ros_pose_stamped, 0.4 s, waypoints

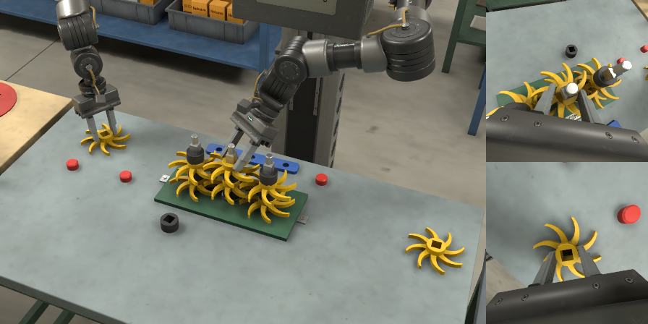R 467 -413 877, 9 15 -98, 85 -53 0, 42. L 558 -13 977, 50 -37 -78, -60 -80 0, 43. Base. Camera 1608 386 1932, -72 -25 -65, -34 94 1
right_pose: {position: {x: 0.4670, y: -0.4133, z: 0.8774}, orientation: {x: -0.872, y: -0.481, z: -0.078, w: 0.043}}
right_gripper: {position: 0.0419}
left_pose: {position: {x: 0.5584, y: -0.0131, z: 0.9769}, orientation: {x: 0.896, y: -0.299, z: 0.312, w: 0.102}}
left_gripper: {position: 0.0430}
base: {forward: 0.0000, left: 0.0000, turn_left: 0.000}

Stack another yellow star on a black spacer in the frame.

right_pose: {position: {x: 0.4675, y: -0.4124, z: 0.8816}, orientation: {x: -0.872, y: -0.481, z: -0.077, w: 0.044}}
right_gripper: {position: 0.0309}
left_pose: {position: {x: 0.5581, y: -0.0134, z: 0.9795}, orientation: {x: 0.897, y: -0.299, z: 0.311, w: 0.102}}
left_gripper: {position: 0.0575}
base: {forward: -0.0002, left: 0.0000, turn_left: 0.000}
